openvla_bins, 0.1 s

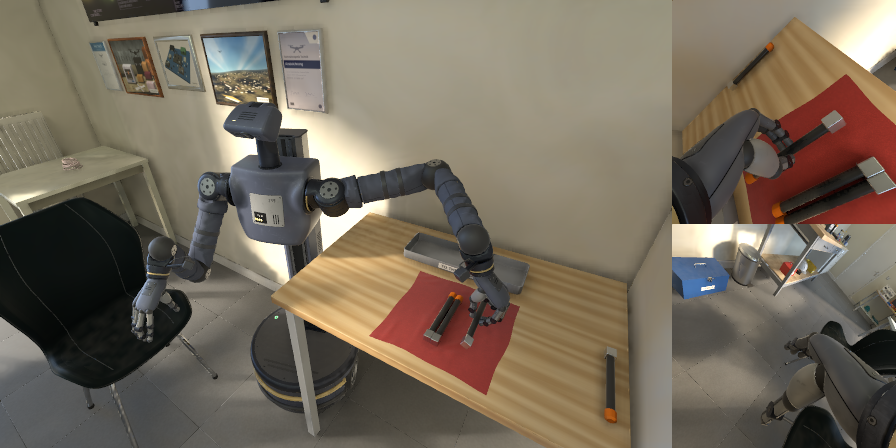R -516 294 1000, 6 85 52, -31 51 -80, 96, tips 15 -12 123, 21 106 124, 4 106 125, -13 107 122, -28 104 102. L 369 240 868, -15 75 64, -79 -48 38, 10, tips 15 -34 124, 23 -59 125, 7 -59 126, -10 -42 56, -22 -41 51. Base. Camera 734, -6 -85 -52

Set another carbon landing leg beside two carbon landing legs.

128 128 128 128 128 128 255 128 128 128 128 128 128 128 128 128 128 128 128 128 128 128 122 127 133 130 126 131 0 128 128 128 128 128 128 128 128 128 128 128 128 128 128 128 128 128 128
